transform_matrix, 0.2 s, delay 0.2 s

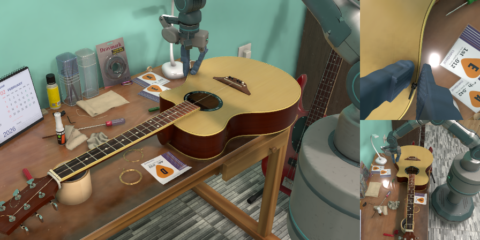R 685 -34 90, 0 0 -100, 88 48 0, 10. Camera -293 861 786, 62 -55 -56, -66 -76 1
matrix: -0.478 0.878 0.005 0.685 0.878 0.478 -0.002 -0.034 -0.004 0.003 -1.000 0.090; gripper: 0.010

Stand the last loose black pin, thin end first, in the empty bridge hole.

matrix: -0.477 0.879 0.004 0.687 0.879 0.477 -0.003 -0.034 -0.004 0.003 -1.000 0.091; gripper: 0.011
